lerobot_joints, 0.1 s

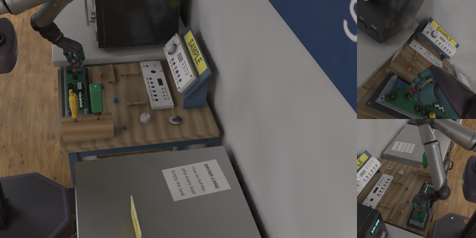R joints 2 71 43 130 46 -73 -31, 363 182 98, 0 0 -100, 99 -12 0, 7, tips 15 34 125, 24 56 126, 6 57 126, -10 42 61, -22 40 55. Torso joints 885. Base. Camera 297 -1507 1209, 24 72 -65, 96 -27 5
{"j1.pos": 1.7, "j2.pos": 71.3, "j3.pos": 43.4, "j4.pos": 129.9, "j5.pos": 46.3, "j6.pos": -72.6, "j7.pos": -30.8, "grip.pos": 7, "thumb_x.pos": 14.7, "thumb_y.pos": 34.4, "thumb_z.pos": 124.7, "index_x.pos": 24.1, "index_y.pos": 55.5, "index_z.pos": 125.6, "middle_x.pos": 6.5, "middle_y.pos": 56.9, "middle_z.pos": 126.2, "ring_x.pos": -9.7, "ring_y.pos": 41.6, "ring_z.pos": 61.0, "little_x.pos": -21.6, "little_y.pos": 40.2, "little_z.pos": 55.0, "t1.pos": 885.0, "forward.pos": 0.0, "left.pos": 0.0, "turn_left.pos": 0.0}

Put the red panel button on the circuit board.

{"j1.pos": -5.3, "j2.pos": 77.8, "j3.pos": 42.7, "j4.pos": 125.9, "j5.pos": 45.2, "j6.pos": -76.0, "j7.pos": -28.9, "grip.pos": 0, "thumb_x.pos": 14.4, "thumb_y.pos": 40.3, "thumb_z.pos": 123.0, "index_x.pos": 22.7, "index_y.pos": 52.8, "index_z.pos": 124.7, "middle_x.pos": 6.2, "middle_y.pos": 52.4, "middle_z.pos": 124.2, "ring_x.pos": -9.7, "ring_y.pos": 41.7, "ring_z.pos": 60.9, "little_x.pos": -21.4, "little_y.pos": 40.3, "little_z.pos": 54.9, "t1.pos": 883.9, "forward.pos": 0.2, "left.pos": 0.2, "turn_left.pos": 0.0}
